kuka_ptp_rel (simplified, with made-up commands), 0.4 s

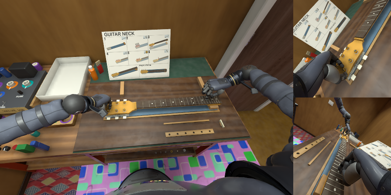R joints 43 61 -54 59 132 -86 -102, 469 -395 931, -6 34 -94, 9 94 33, 0, tips 21 44 80, 18 41 121, 6 43 75, -10 40 66, -22 39 60. L joints 55 52 -82 116 39 -52 43, 481 137 923, 0 0 -100, -85 52 0, 9, tips 15 -29 124, 15 -64 125, 7 -44 72, -10 -40 64, -22 -40 57. Torso joints 790. Base. Head -9 54. Camera 121 -10 1493, 58 -9 -81, -16 -99 0

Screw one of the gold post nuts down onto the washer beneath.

R: PTP_REL {A1 -0.01, A2 0.15, A3 0.03, A4 0.23, A5 0.05, A6 0.03, A7 0.11}
R: GRIP(0.2)
L: PTP_REL {A1 -6.89, A2 -12.69, A3 6.30, A4 0.73, A5 -16.73, A6 -36.89, A7 39.86}
L: GRIP(8.0)
L: SET_thumb({thumb_x -0.4, thumb_y -2.4, thumb_z 0.2})
L: SET_index({index_x -0.1, index_y 1.5, index_z -0.1})
L: SET_middle({middle_x -0.5, middle_y 0.0, middle_z 1.5})
L: SET_ring({ring_x 0.0, ring_y 0.5, ring_z 1.1})
L: SET_little({little_x 0.4, little_y 0.5, little_z 1.5})
SET_torso({t1 -0.9})
